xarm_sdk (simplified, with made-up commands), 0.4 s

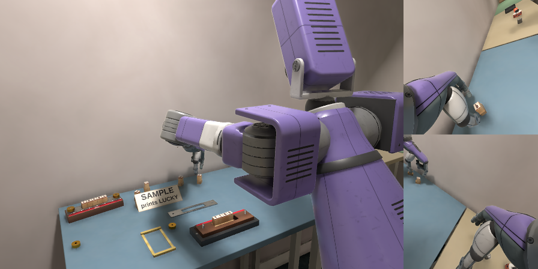R 450 -351 185, 0 0 -100, 100 0 0, 96, tips 15 -12 123, 21 106 124, 4 106 125, -13 107 122. L 676 29 73, -1 -1 -100, -65 76 0, 27, tips 15 -18 124, 15 -76 126, 7 -44 74, -10 -41 66. Base. Camera -358 575 561, 85 -46 -27, -48 -88 -1
right.set_servo_cartesian([450.4, -350.9, 184.7, 179.9, 0.0, 90.0])
right.set_gripper_position(850)
right.move_thumb(15.0, -12.0, 123.1)
right.move_index(21.1, 105.7, 124.2)
right.move_middle(4.0, 106.3, 125.3)
right.move_ring(-12.5, 106.7, 121.6)
left.set_servo_cartesian([676.4, 28.6, 73.4, 179.9, -0.6, -139.8])
left.set_gripper_position(239)
left.move_thumb(14.8, -17.7, 124.4)
left.move_index(15.3, -75.7, 125.6)
left.move_middle(6.6, -43.5, 74.0)
left.move_ring(-9.9, -40.7, 65.8)
base.move(0.0, 0.0, 0.0)

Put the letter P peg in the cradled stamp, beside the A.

right.set_servo_cartesian([450.3, -350.6, 184.5, 180.0, 0.0, 90.0])
left.set_servo_cartesian([684.3, 27.0, 69.7, 180.2, 0.0, -136.4])
left.move_index(15.2, -75.1, 125.6)
left.move_middle(6.6, -43.4, 73.5)
left.move_ring(-9.9, -40.6, 65.3)
